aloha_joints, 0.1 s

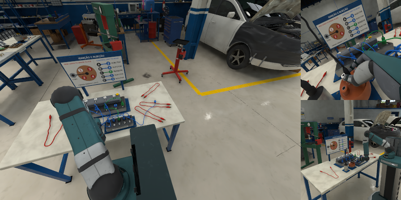R joints 68 52 134 -78 75, 288 -461 912, 81 -44 -40, -47 -88 1, 3, tips 16 34 124, 16 59 125, 7 45 62. Torso joints 673. Base. Head -103 45. Camera -77 93 1628, -16 -69 -71, -98 22 0
[1.183, 0.904, 2.344, -1.360, 1.308, 0.03, 0.016, 0.034, 0.124, 0.016, 0.059, 0.125, 0.007, 0.045, 0.062, 0.673, 0.000, 0.000, 0.000, -1.793, 0.788]

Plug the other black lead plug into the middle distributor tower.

[1.185, 0.791, 2.361, -1.138, 1.209, 0.00, 0.015, 0.044, 0.121, 0.017, 0.047, 0.121, 0.007, 0.046, 0.062, 0.673, 0.000, 0.000, 0.000, -1.792, 0.788]
